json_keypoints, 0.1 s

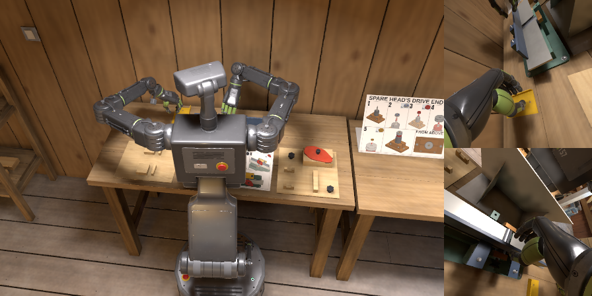R 441 -69 184, 8 13 -99, -98 20 -5, 30, tips 15 24 124, 21 70 125, 4 69 125, -13 70 122, -28 82 109. L 502 250 137, 10 5 -99, -20 98 2, 21, tips 15 -30 123, 21 -65 125, 4 -66 125, -13 -68 121, -28 -70 109. Base. Camera -1079 -141 1501, 69 6 -72, 5 -100 -3
{"right": {"points": [432.3, -84.3, 302.6, 466.1, -74.0, 185.1, 416.8, -64.0, 182.6], "thumb": [15.3, 24.2, 123.9], "index": [21.3, 69.7, 125.2], "middle": [3.9, 69.5, 125.3], "ring": [-12.6, 69.9, 121.8], "little": [-28.0, 82.1, 109.3]}, "left": {"points": [490.0, 244.5, 256.5, 498.2, 269.9, 137.7, 506.3, 229.9, 136.8], "thumb": [15.3, -29.7, 123.4], "index": [21.0, -64.8, 124.9], "middle": [3.8, -66.3, 124.7], "ring": [-12.5, -67.8, 121.4], "little": [-27.5, -70.1, 109.4]}, "base": [0.0, 0.0, 0.000]}

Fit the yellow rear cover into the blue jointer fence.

{"right": {"points": [427.1, -104.2, 310.4, 458.3, -100.3, 191.9, 412.0, -81.0, 191.0], "thumb": [15.2, 24.4, 123.9], "index": [20.7, 70.0, 124.9], "middle": [3.9, 70.1, 125.2], "ring": [-12.6, 69.4, 121.9], "little": [-27.8, 72.5, 109.2]}, "left": {"points": [517.1, 219.2, 244.1, 528.6, 253.4, 127.4, 535.2, 208.0, 123.8], "thumb": [14.5, -26.2, 123.9], "index": [21.0, -66.9, 125.0], "middle": [3.6, -67.1, 125.2], "ring": [-12.5, -67.7, 121.5], "little": [-27.6, -69.9, 109.3]}}
